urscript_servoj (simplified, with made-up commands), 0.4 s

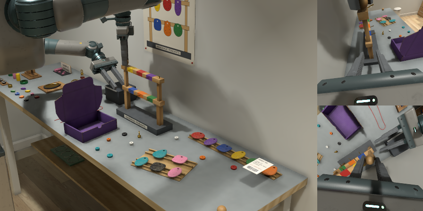R joints 93 -8 -106 76 -83 74 -63, 571 171 258, 1 1 -100, 57 82 1, 37. L joints 25 48 -39 86 -67 62 -83, 565 231 127, 10 -86 -50, -99 -12 0, 42. Torso joints 875. Base. Camera -296 -1435 826, 50 77 -40, 83 -55 -2
right: servoj([1.6289, -0.1329, -1.8564, 1.3350, -1.4519, 1.2914, -1.0929])
right: rq_move(181)
left: servoj([0.4284, 0.8450, -0.6773, 1.4952, -1.1628, 1.0750, -1.4534])
left: rq_move(171)
set_torso([0.875])
set_base([0.000, 0.000, 0.0000])

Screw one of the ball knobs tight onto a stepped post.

right: servoj([1.6071, -0.1265, -1.8271, 1.3369, -1.4820, 1.3183, -2.1258])
